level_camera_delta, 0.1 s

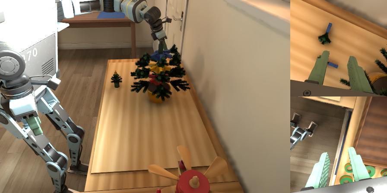R -310 403 387, 0 100 1, 49 0 -87, 34. L 118 473 1112, 37 92 11, 26 1 -96, 34. Base. Camera 700, 0 61 79, 100 0 0

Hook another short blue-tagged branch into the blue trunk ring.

R500500500500500500500 L529554535500508497500 B500500500
